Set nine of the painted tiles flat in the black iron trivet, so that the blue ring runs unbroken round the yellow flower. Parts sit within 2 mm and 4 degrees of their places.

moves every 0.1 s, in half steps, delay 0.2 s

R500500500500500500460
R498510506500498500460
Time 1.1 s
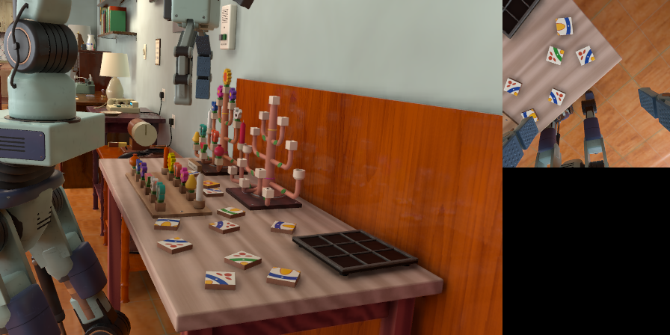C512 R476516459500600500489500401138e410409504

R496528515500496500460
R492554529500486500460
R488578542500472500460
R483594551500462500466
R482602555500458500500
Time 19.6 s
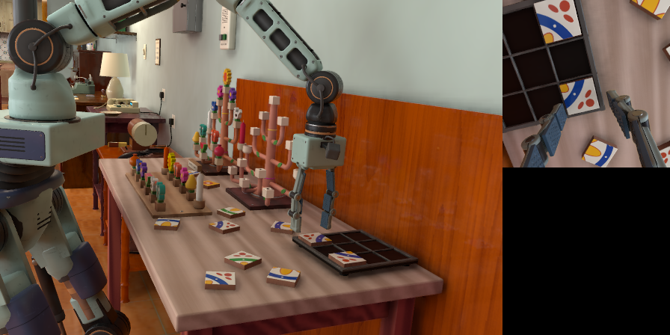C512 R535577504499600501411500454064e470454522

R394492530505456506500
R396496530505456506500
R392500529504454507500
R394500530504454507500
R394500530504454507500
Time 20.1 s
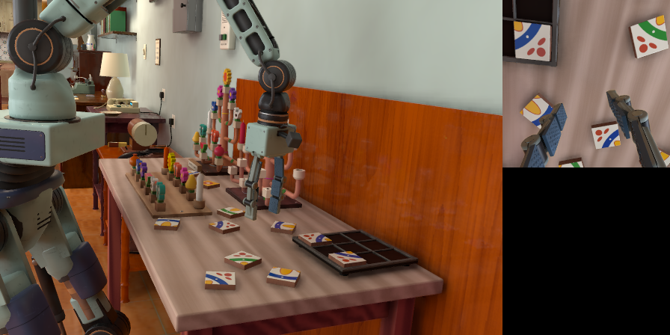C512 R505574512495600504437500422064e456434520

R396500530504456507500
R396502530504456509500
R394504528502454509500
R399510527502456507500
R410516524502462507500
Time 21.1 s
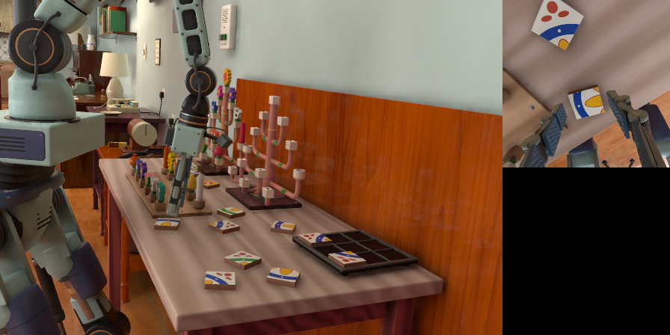C512 R461579525483599500498500400064e446426523

hold
R499510502499498502500
R497522503
R497530503
R499528502
R502520501
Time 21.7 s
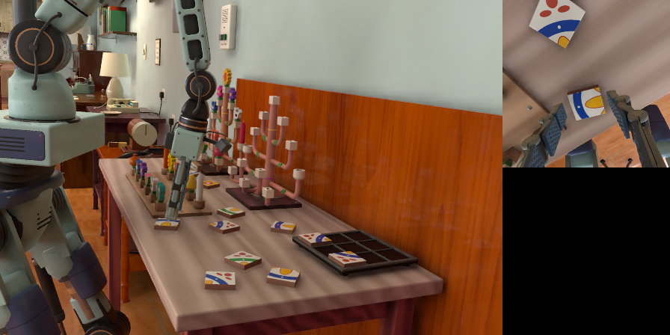C512 R461583525482598500499499400064e450430524

R502512501
hold
hold
R500500500500500500481
hold
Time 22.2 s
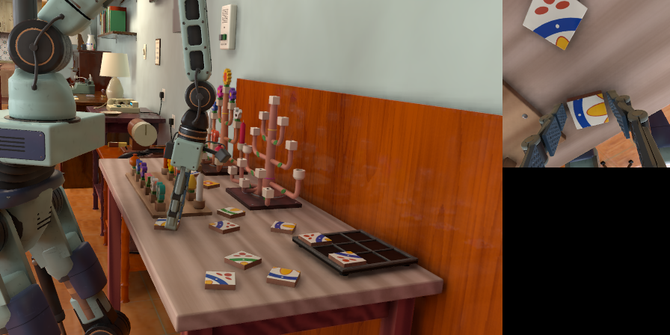C512 R461587525482598500499499400064e453432524

R500502500
hold
hold
hold
R500502500500500500493
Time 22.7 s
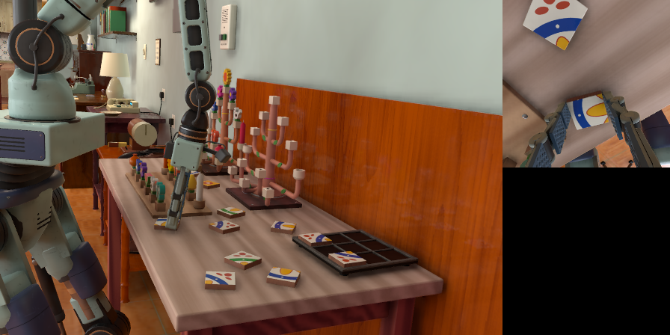C512 R461587525482598500499499400051e453432524

R500502500500500500504
hold
hold
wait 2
R501484498
R505466497500498500500
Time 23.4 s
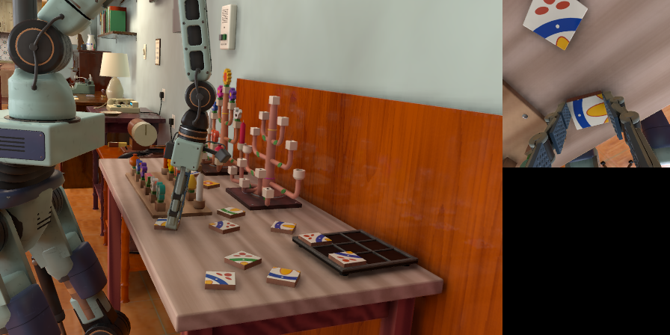C512 R461587525482598500499499400051e453432524

R524454490500490500500
R545452482500478500500
R565460475500460500500
R579474471500444500500
R586486469500438500500
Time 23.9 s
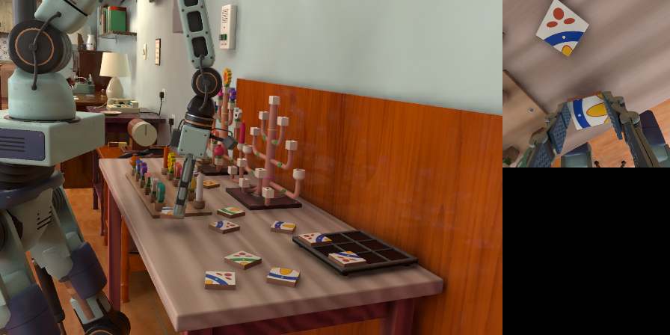C512 R468577522483598498511500401051e447426522

R589494467498438499500
R589498467499438498500
R586500469501438498500
R587500467501438498500
R587500467499438498500e525524486
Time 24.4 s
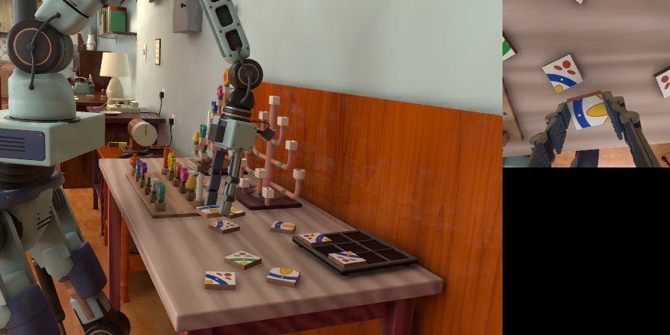C512 R491574514486598488564500423051e454432517

R589500467499438498500
R589500467499438498500
R586500469501438498500
R586500469501438498500
R589502467501438498500
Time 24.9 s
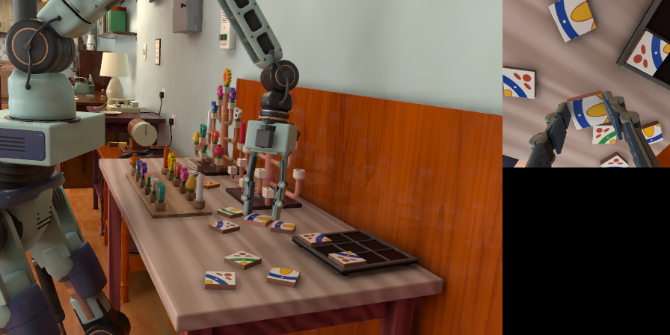C512 R514574504495598483596500470051e461440510

R586504469501438498500
R582508469499440498500
R572512473499446498500
R553516482501462496500
R532518489501476498500
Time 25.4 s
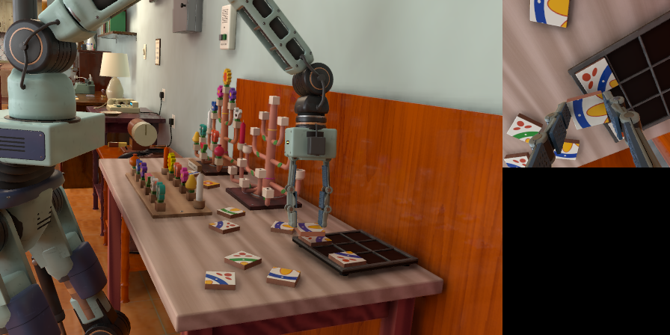C512 R535575496504598482597500522051e466448502

R514512496501488498500
hold
hold
hold
R499508498501500498500
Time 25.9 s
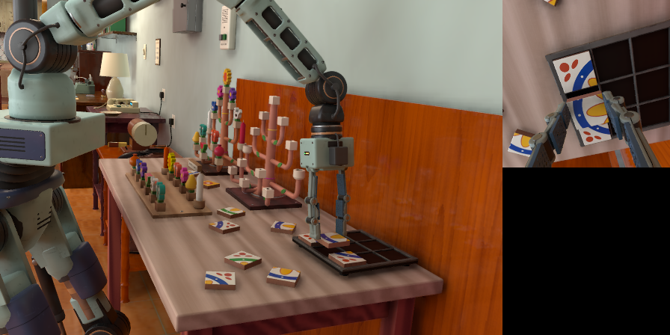C512 R543578494508598484591499542051e469454498

R497516497
R499522498501500498500
R501522498
R500516500
R500510500
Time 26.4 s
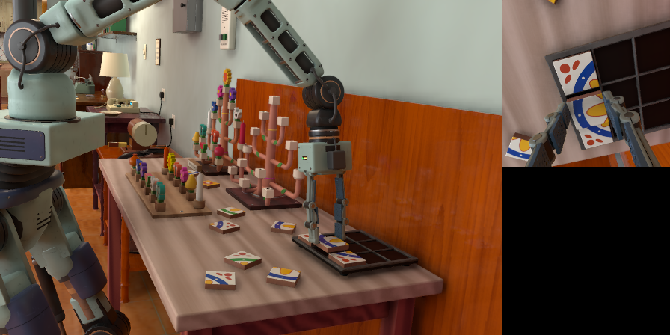C512 R543582493510598485591498542051e470456497

hold
hold
R500504500500500500510
R500504500500500500509
hold
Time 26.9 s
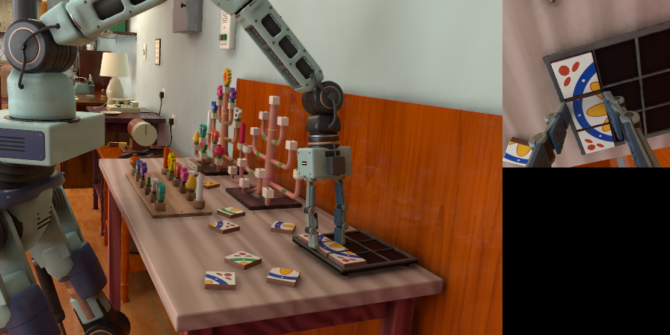C512 R543583493510598484591498542051e470457498

hold
hold
R500500500
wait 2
R499486502500500500510
R496472507500502500500
R487470523502510501500
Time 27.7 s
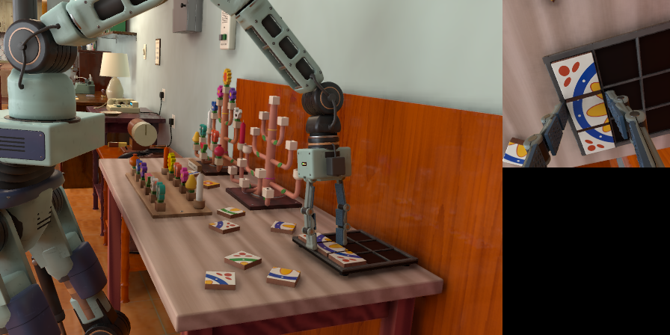C512 R543583493509598484591498542060e470457498

R477476545504518501500
R468484568507532504500
R458490581511546505500
R456496589513552506500
R456500589515552504500
